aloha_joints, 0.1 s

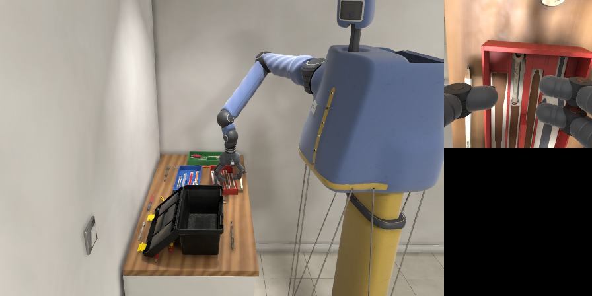R joints 75 84 -116 123 -58 -27 127, 391 -556 74, 0 -9 -100, 100 -5 0, 39, tips 0 -31 159, 15 30 160, -15 30 160. Torso joints 903. Base. Camera 718 1294 1061, -14 -91 -39, -99 15 1
[1.301, 1.468, -2.019, 2.154, -1.017, -0.476, 2.217, 0.25, 0.000, -0.031, 0.159, 0.015, 0.030, 0.160, -0.015, 0.030, 0.160, 0.903, 0.000, 0.000, 0.000]

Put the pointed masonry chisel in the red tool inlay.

[1.300, 1.528, -1.998, 2.141, -0.932, -0.328, 2.115, 0.26, 0.000, -0.032, 0.159, 0.015, 0.029, 0.160, -0.015, 0.030, 0.160, 0.903, 0.000, 0.000, 0.000]
